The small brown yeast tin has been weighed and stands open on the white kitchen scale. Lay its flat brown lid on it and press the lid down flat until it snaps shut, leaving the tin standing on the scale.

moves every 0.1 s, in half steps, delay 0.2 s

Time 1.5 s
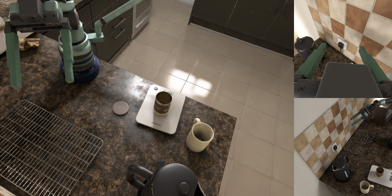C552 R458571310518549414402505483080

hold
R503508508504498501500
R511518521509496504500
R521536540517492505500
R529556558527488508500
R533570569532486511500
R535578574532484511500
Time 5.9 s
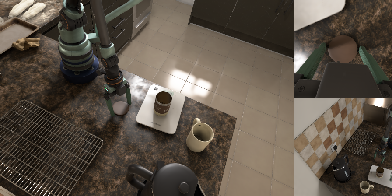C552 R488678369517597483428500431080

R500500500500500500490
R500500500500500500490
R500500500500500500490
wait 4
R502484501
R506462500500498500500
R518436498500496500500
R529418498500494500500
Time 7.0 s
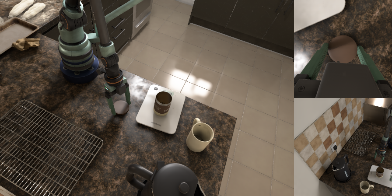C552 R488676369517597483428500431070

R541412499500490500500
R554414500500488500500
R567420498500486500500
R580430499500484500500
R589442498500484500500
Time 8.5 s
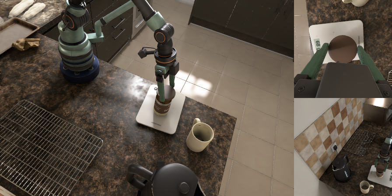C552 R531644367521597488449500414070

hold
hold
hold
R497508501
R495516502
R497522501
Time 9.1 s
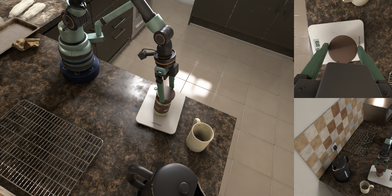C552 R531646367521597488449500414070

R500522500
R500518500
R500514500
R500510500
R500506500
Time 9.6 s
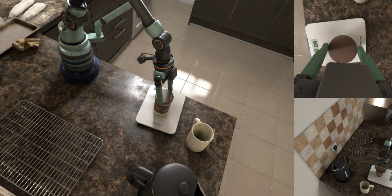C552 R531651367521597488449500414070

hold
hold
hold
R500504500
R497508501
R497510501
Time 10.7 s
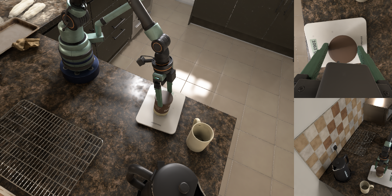C552 R531653367521597487449500414070

hold
R497508501
R498502499500500500510
hold
hold
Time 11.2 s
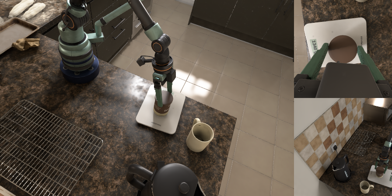C552 R531653367521597487449500414070

R500500500
R500496500
R500482500
R496464500
R486440508497500497500
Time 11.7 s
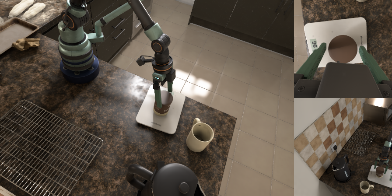C552 R530653368521597488449500414080

R478422513496500494500
R472424517497500492500
R472438517496500494500
R477458515498500495500
R484474509497500497500
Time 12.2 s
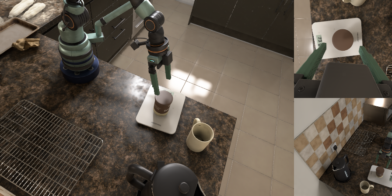C552 R525636370526595485449500414080

R491490505
R497498501
R500500500500500500500
hold
hold
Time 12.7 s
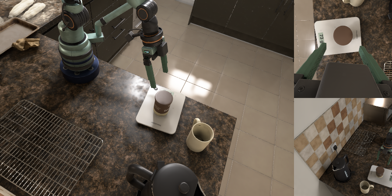C552 R522631372528595483449500414080

hold
hold
hold
hold
hold
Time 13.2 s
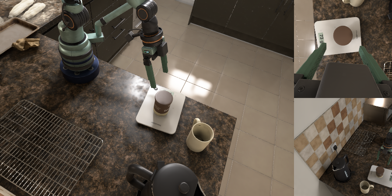C552 R522631372528594483449500414080

done
